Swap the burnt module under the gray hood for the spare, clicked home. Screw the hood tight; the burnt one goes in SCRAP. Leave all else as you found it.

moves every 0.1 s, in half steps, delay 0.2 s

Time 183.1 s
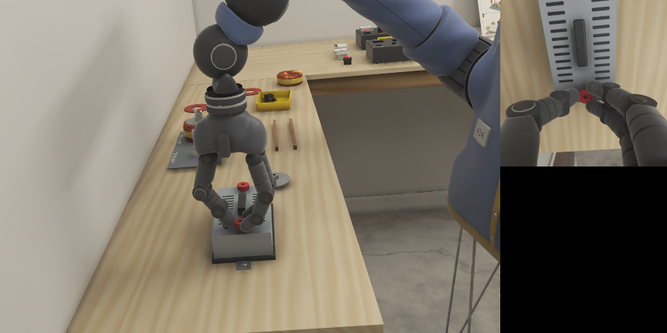C524 R487604442499600499597500476008t500482677i515512677m485514678e515498547

R506502500501604498500e476532502
R506502500501604498500
R509502499503604499500
R509502499502604501500e477532500
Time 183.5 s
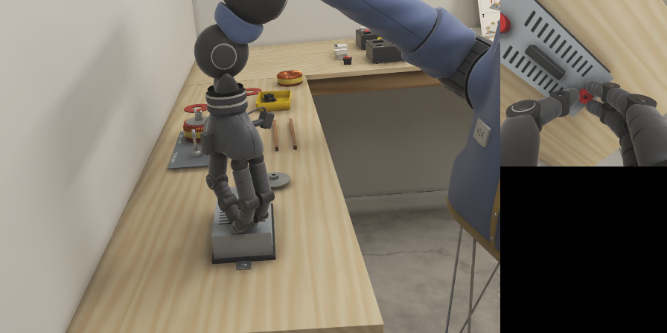C524 R488604442499600499555499417008t500483677i515513678m485515678e510504549

R510502497500602500500e485522501
R508502496500596500500e501500498
R508502496501594498500e501500496
R508500496501586498500t500504498i500498499m500496498e506492496
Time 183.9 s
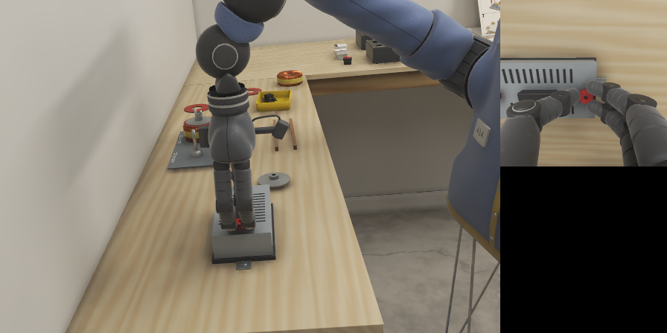C524 R488604442499600499484499401008t500484677i515513678m485516678e506509550

R507500498500576500500t500499500i500499500m500499500
R507496498500536500500t500498500i500501500m500501500
R503494499500480500500t500496501i500502500m500502500
R503490499500434500500t500495500i500504499m500502499
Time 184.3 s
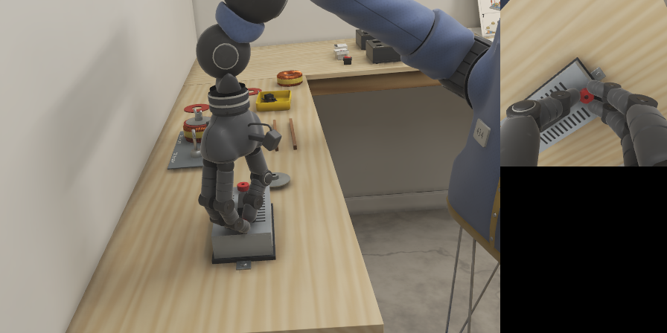C524 R489604442499600499429499429010t500484676i515514678m485517678e508507550

R503490499500410500500t500494500i500508499m500505499e517476493
R500492500500402500500i500507500m500505500e522472493
R498496499500400500500e522472493
R496498499499398502500i500501500m500501500
